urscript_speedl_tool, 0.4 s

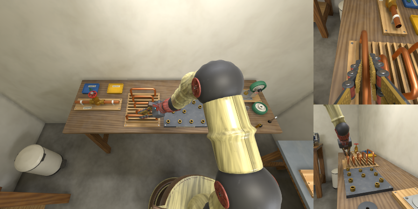R -94 813 446, -71 70 13, 1 -17 99, 14. Camera 1772, 0 84 54, 100 0 0

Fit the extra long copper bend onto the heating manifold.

speedl(in_tool([-0.039, 0.048, -0.185, -0.27, -0.06, 0.26]), a=5)
rq_move(254)
